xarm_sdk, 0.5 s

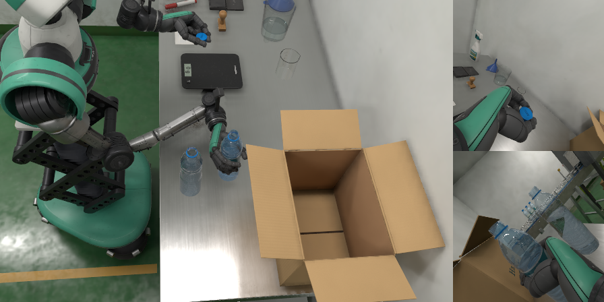R 535 -293 121, 72 -69 -7, -69 -73 2, 15, tips 17 29 121, 18 62 121, 4 56 120, -12 64 120, -28 79 108. L 440 -2 304, 72 -56 -41, -61 -79 0, 2, tips 18 -35 122, 17 -57 123, 6 -47 62, -10 -43 55, -22 -42 51. Camera 341 -859 1126, 13 51 -85, 99 -9 10
right.set_servo_cartesian([534.8, -293.2, 121.1, 166.2, -86.2, -29.7])
right.set_gripper_position(134)
right.move_thumb(16.6, 29.1, 120.7)
right.move_index(17.9, 61.9, 121.2)
right.move_middle(4.1, 56.5, 120.0)
right.move_ring(-12.0, 64.0, 120.3)
right.move_little(-27.7, 79.4, 108.4)
left.set_servo_cartesian([440.3, -1.7, 303.7, 179.4, -65.5, -37.0])
left.set_gripper_position(16)
left.move_thumb(18.0, -35.2, 121.5)
left.move_index(16.9, -56.9, 122.7)
left.move_middle(6.3, -47.2, 62.2)
left.move_ring(-10.1, -42.9, 55.3)
left.move_little(-22.0, -42.0, 50.6)

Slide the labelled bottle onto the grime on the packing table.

right.set_servo_cartesian([525.9, -239.3, 161.8, 149.2, -86.3, 2.6])
right.set_gripper_position(3)
right.move_thumb(19.9, 73.1, 97.7)
right.move_index(19.8, 40.7, 114.1)
right.move_middle(4.2, 56.7, 119.6)
right.move_ring(-12.1, 59.7, 118.7)
right.move_little(-25.9, 73.1, 109.0)
left.set_servo_cartesian([439.6, -1.8, 304.1, 179.4, -65.5, -37.0])
left.set_gripper_position(0)
left.move_thumb(21.0, -71.8, 100.8)
left.move_index(22.6, -25.7, 104.6)
left.move_middle(6.4, -45.9, 63.2)
left.move_ring(-10.6, -42.5, 55.6)
left.move_little(-21.6, -42.0, 50.6)
